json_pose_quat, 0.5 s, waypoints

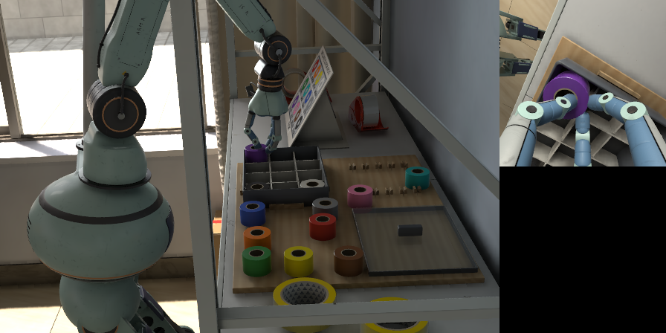R 325 61 77, -10 4 -99, 98 -18 -11, 13, tips 0 -16 147, 12 7 146, -12 7 146. Base. Camera -1 -1599 736, 15 91 -39, 98 -19 -5
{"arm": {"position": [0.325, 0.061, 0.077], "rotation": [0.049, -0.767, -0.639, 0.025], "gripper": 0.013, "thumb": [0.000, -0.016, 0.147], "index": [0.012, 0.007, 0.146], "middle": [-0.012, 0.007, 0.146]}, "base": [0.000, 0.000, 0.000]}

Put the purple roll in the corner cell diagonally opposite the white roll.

{"arm": {"position": [0.325, 0.059, 0.061], "gripper": 0.001, "thumb": [0.000, -0.004, 0.141], "index": [0.008, -0.001, 0.142], "middle": [-0.008, -0.001, 0.142]}}
